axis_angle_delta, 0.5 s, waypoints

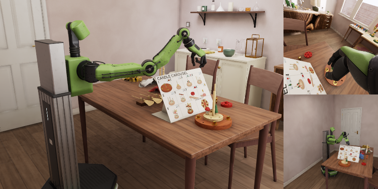R 622 -509 336, 17 24 -96, 51 -85 -12, 26, tips 15 27 124, 23 67 126, 7 67 126, -10 40 66. Base. Camera -693 -1609 672, 59 75 -30, 78 -62 -2

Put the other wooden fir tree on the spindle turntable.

position: 7.8 7.9 5.3; rotation: -0.41 -0.54 0.74 19.3; gripper: 2.5; thumb: 0.0 0.0 0.0; middle: 0.0 0.0 0.0; ring: 0.0 0.0 0.0
base: 0.0 0.0 0.0
